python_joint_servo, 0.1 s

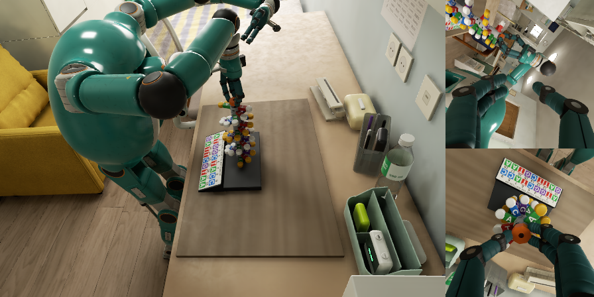R joints 101 57 -71 108 103 -93 -44, 421 -119 1047, 0 0 -100, -46 89 0, 21, tips 0 -19 146, 12 20 147, -12 19 146. L joints 85 64 -79 71 7 86 -70, 478 132 1145, -35 -94 0, 47 -17 87, 40, tips 0 29 145, 12 -28 147, -12 -28 146. Torso joints 477. Base. Camera 498 -885 1588, -13 71 -69, 99 6 -13
right.servo_j([1.767, 0.994, -1.240, 1.879, 1.797, -1.620, -0.773])
right.gripper.move(0.021)
right.move_thumb(0.000, -0.019, 0.146)
right.move_index(0.012, 0.020, 0.147)
right.move_middle(-0.012, 0.019, 0.146)
left.servo_j([1.485, 1.114, -1.385, 1.238, 0.121, 1.497, -1.228])
left.gripper.move(0.040)
left.move_thumb(0.000, 0.029, 0.145)
left.move_index(0.012, -0.028, 0.147)
left.move_middle(-0.012, -0.028, 0.146)
torso.move(0.477)
base.move(0.000, 0.000, 0.000)

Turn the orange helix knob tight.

right.servo_j([1.787, 1.008, -1.269, 1.888, 1.815, -1.595, -0.282])
right.gripper.move(0.006)
right.move_thumb(0.000, -0.006, 0.141)
right.move_index(0.012, 0.009, 0.143)
right.move_middle(-0.012, 0.010, 0.143)
left.servo_j([1.486, 1.116, -1.385, 1.241, 0.121, 1.496, -1.228])
